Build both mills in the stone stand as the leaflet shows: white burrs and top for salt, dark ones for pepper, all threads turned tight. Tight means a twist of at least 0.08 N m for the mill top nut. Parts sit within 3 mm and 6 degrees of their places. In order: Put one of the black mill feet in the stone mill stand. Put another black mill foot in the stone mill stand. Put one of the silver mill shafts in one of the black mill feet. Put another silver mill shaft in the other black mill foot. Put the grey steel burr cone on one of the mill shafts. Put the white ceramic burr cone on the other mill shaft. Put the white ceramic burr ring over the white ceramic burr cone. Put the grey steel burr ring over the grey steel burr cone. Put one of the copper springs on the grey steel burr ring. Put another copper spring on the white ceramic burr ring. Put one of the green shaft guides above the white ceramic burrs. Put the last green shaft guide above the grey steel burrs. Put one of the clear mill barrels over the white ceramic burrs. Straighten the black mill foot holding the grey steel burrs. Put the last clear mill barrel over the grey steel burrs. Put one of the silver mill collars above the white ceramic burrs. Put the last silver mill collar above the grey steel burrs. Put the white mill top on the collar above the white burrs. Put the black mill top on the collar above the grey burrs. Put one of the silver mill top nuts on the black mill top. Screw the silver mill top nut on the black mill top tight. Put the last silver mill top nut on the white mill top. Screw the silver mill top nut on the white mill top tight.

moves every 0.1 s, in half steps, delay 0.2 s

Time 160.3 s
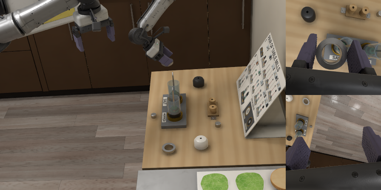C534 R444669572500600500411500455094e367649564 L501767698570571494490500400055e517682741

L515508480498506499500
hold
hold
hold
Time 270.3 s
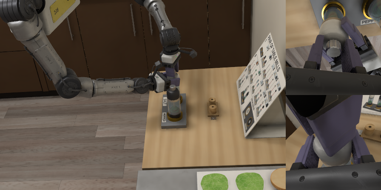C534 R505787693588517544544500410055e395748643 L502779691500600500477500403034e478714767

L500500500500386500500
L500500500500386500500
L500500500500386500500
L500500500500386500500
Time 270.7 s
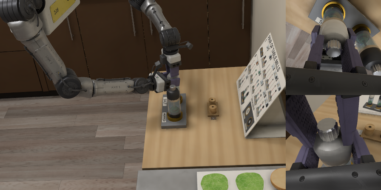C534 R505787693588517544544500410055e395748643 L502779691500600500554500416034e473720767

L500502500500386500500
L500502500500388500500
L498500499502388501500
L498500499500386500500
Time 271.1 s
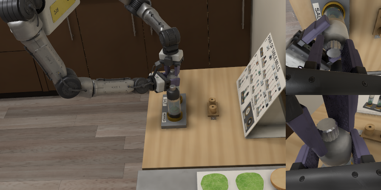C534 R505787693588517544544500410055e395748643 L502780691500600500598500482034e467726765

L500500500500386500500
L500500500500386500500
L501500498500388500500
L500502500500386500500
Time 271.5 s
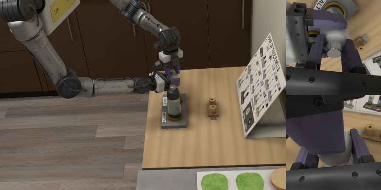C534 R505787693588517544544500410055e395748643 L502779691500600500581500558034e460733761

L500502500500386500500
L500500500502386501500e463528469
L500500500502386501500
L500500500501386498500
